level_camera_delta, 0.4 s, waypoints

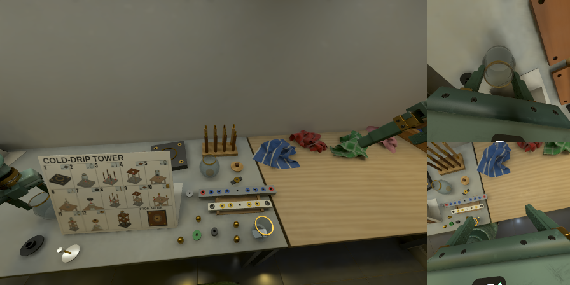R 375 197 223, -3 93 37, 100 0 8, 110. L -650 516 248, 0 100 0, 64 0 77, 57. Base. Head -5 43. Camera 608, 0 68 74, 100 0 0

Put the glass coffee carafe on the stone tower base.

R500500500 L490381396500508499490 B500500500
